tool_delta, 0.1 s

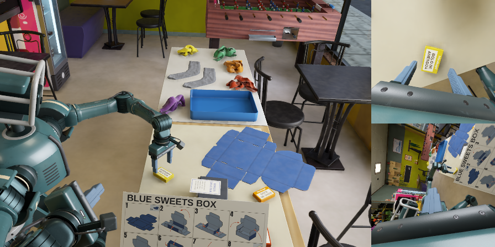R -173 497 509, 17 27 95, 45 84 -32, 0. L -72 888 1066, 0 100 0, -64 0 -77, 75. Base. Camera 964, 2 54 84, 100 -3 0

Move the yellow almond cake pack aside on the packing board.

R500500501500500500501 L498497538500500500498
